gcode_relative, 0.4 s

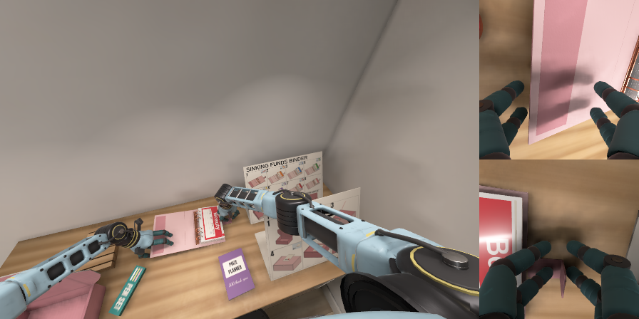R 533 -108 820, 11 -6 -99, 5 -100 6, 17, tips 18 -17 131, 19 17 131, -19 17 131, -19 -16 131. L 481 211 850, 4 -39 -92, 6 -92 39, 81, tips 18 49 131, 19 -49 131, -19 -49 131, -19 48 131. Base. Camera 130 -25 1584, 69 -24 -68, -33 -94 0

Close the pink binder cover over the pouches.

T1 G91 G1 X0.3 Y1.5 Z23.7 A0.0 B0.0 C0.0 S17.2
T2 G91 G1 X-0.4 Y-6.5 Z5.1 A0.4 B-0.8 C-0.5 S81.3
